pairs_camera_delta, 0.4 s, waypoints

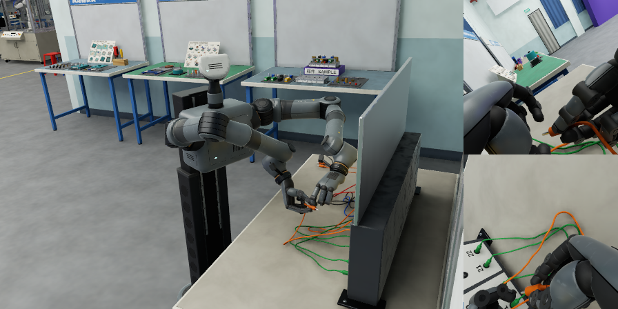R 281 186 1525, 82 29 -49, -27 96 12, 0, tips 17 36 123, 24 58 125, 6 47 123, -13 42 56. L 309 185 1501, -22 96 17, 52 -3 85, 18, tips 18 -21 107, 26 -67 109, 6 -44 74, -13 -40 67. Base. Camera 921, -6 -92 -39

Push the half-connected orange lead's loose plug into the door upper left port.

R: position x=+16 y=+4 z=-42 rotation rx=-4.1 ry=-6.0 rz=+3.0 thumb thumb_x=+3 thumb_y=+21 thumb_z=-8 index index_x=-1 index_y=-14 index_z=-6 middle middle_x=+0 middle_y=-8 middle_z=-5 ring ring_x=+0 ring_y=+0 ring_z=+0 | L: position x=+60 y=-45 z=+51 rotation rx=+5.8 ry=-6.6 rz=-8.3 grip=-4 thumb thumb_x=+0 thumb_y=-4 thumb_z=+0 index index_x=+0 index_y=-1 index_z=+0 middle middle_x=+0 middle_y=+0 middle_z=+1 ring ring_x=+0 ring_y=+0 ring_z=+0 | base forward=+0 left=+0 turn_left=+0.0
